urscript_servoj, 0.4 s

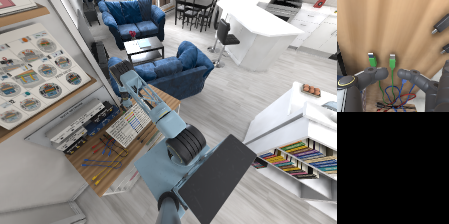R joints -1 75 -3 73 28 43 132, 801 61 856, -13 27 -95, -91 -42 0, 18, tips 0 -22 158, 30 122 160, 0 20 160, -30 125 156. Torso joints 759. Base. Camera -7 158 1897, 41 -35 -84, -65 -76 0
servoj([-0.0190, 1.3085, -0.0596, 1.2710, 0.4910, 0.7571, 2.3121])
rq_move(224)
set_thumb([0.000, -0.022, 0.158])
set_index([0.030, 0.122, 0.160])
set_middle([0.000, 0.020, 0.160])
set_ring([-0.030, 0.125, 0.156])
set_torso([0.759])
set_base([0.000, 0.000, 0.0000])

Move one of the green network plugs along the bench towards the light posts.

servoj([-0.0367, 1.3343, -0.0690, 1.2722, 0.5000, 0.7004, 2.3268])
set_index([0.030, 0.125, 0.156])
